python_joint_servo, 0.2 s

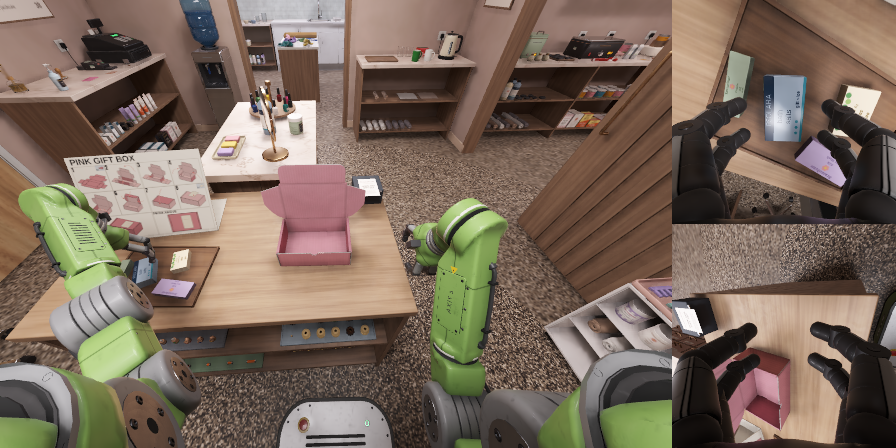R joints 4 -38 86 94 118 152 -67, 460 -212 174, 47 0 -88, -88 -1 -47, 52, tips 19 -34 147, 18 34 146, -18 34 146, -18 -35 147. L joints 44 34 51 23 137 127 -154, 509 607 82, 9 5 -99, 43 -90 0, 75, tips 19 45 147, 18 -45 147, -18 -45 147, -18 46 147. Torso joints 607. Base. Camera 113 0 654, 68 -1 -73, -2 -100 0
right.servo_j([0.064, -0.662, 1.502, 1.649, 2.066, 2.656, -1.164])
right.gripper.move(0.052)
right.move_thumb(0.019, -0.034, 0.147)
right.move_index(0.018, 0.034, 0.146)
right.move_middle(-0.018, 0.034, 0.146)
right.move_ring(-0.018, -0.035, 0.147)
left.servo_j([0.777, 0.588, 0.894, 0.399, 2.383, 2.225, -2.686])
left.gripper.move(0.075)
left.move_thumb(0.019, 0.045, 0.147)
left.move_index(0.018, -0.045, 0.147)
left.move_middle(-0.018, -0.045, 0.147)
left.move_ring(-0.018, 0.046, 0.147)
torso.move(0.607)
base.move(0.000, 0.000, 0.000)

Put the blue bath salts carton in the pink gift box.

right.servo_j([0.063, -0.659, 1.501, 1.647, 2.066, 2.655, -1.163])
left.servo_j([0.776, 0.553, 0.859, 0.435, 2.417, 2.169, -2.653])
left.move_index(0.018, -0.046, 0.147)
